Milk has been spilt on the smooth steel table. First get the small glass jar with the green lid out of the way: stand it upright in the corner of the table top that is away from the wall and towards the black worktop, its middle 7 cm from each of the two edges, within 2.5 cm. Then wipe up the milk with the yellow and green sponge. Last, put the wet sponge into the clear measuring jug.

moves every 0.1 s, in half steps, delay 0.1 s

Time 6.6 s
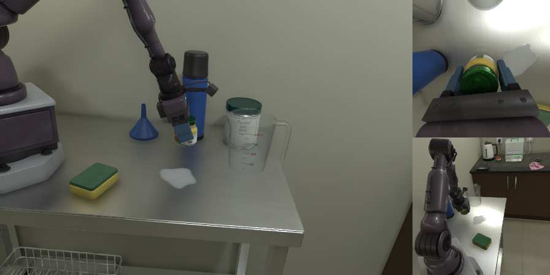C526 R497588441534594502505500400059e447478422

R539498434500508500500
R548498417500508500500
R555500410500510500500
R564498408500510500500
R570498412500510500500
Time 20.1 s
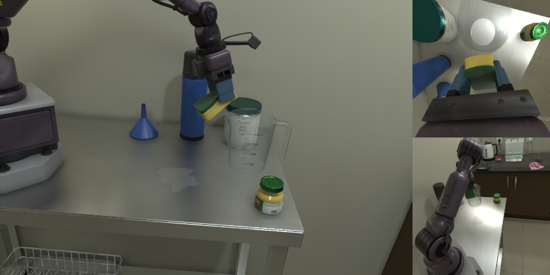C526 R520554435536593506529495405045e443478398

R561466505512516471500
R572472507512516471500
R573488508511516474500
R568502506508514477500
R550510505506508484500e523524514
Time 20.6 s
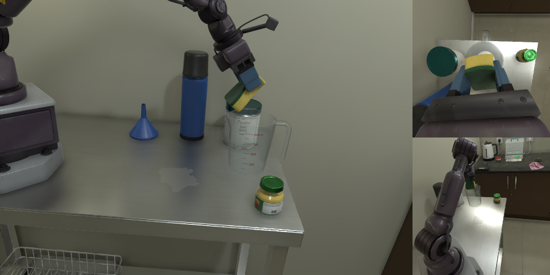C526 R537549437558581508515499401045e446480404

R529508503504504490500e516518506
R513506501
hold
hold
hold
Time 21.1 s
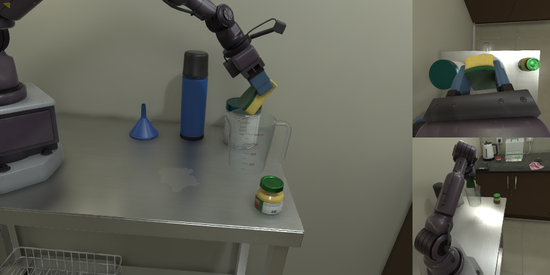C526 R541550437562578508513500401045e449482405

R500512500500502500500
R500528500
R500552500500500500500
R500570500
R498580501
